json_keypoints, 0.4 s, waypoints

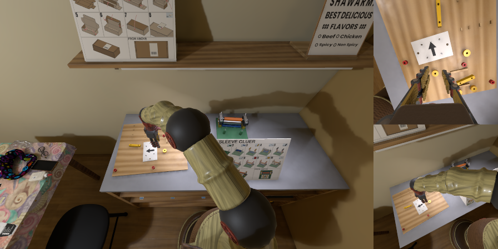R 467 509 129, 1 0 -100, 99 13 1, 36. Base. Camera 50 215 931, 60 13 -79, 22 -98 0
{"arm": {"points": [466.0, 509.8, 248.9, 439.6, 505.5, 128.6, 495.3, 513.0, 129.2]}, "base": [0.0, 0.0, 0.000]}

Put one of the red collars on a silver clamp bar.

{"arm": {"points": [364.6, 626.3, 227.4, 337.6, 623.9, 107.2, 393.3, 631.4, 107.7]}, "base": [0.2, 0.1, 0.000]}
